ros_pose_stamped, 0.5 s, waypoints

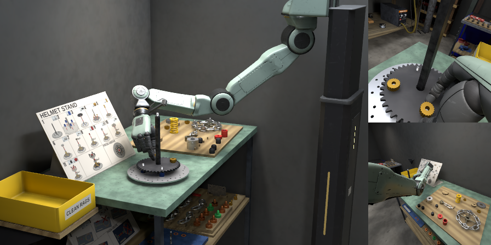R 487 478 64, -34 -6 -94, -28 96 3, 14, tips 16 32 149, 21 78 150, 8 53 79, -14 50 70. Camera -607 2163 763, 48 -84 -27, -87 -49 0
pose: {position: {x: 0.4873, y: 0.4779, z: 0.0637}, orientation: {x: 0.142, y: -0.974, z: 0.008, w: 0.175}}
gripper: {position: 0.0142}
thumb: {thumb_x: 0.0156, thumb_y: 0.0322, thumb_z: 0.1488}
index: {index_x: 0.0210, index_y: 0.0784, index_z: 0.1503}
middle: {middle_x: 0.0081, middle_y: 0.0525, middle_z: 0.0792}
ring: {ring_x: -0.0136, ring_y: 0.0502, ring_z: 0.0705}

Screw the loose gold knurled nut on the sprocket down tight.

pose: {position: {x: 0.4871, y: 0.4778, z: 0.0649}, orientation: {x: 0.210, y: -0.962, z: 0.020, w: 0.175}}
gripper: {position: 0.0000}
thumb: {thumb_x: 0.0214, thumb_y: 0.0541, thumb_z: 0.1427}
index: {index_x: 0.0239, index_y: 0.0590, index_z: 0.1443}
middle: {middle_x: 0.0082, middle_y: 0.0520, middle_z: 0.0838}
ring: {ring_x: -0.0135, ring_y: 0.0492, ring_z: 0.0744}
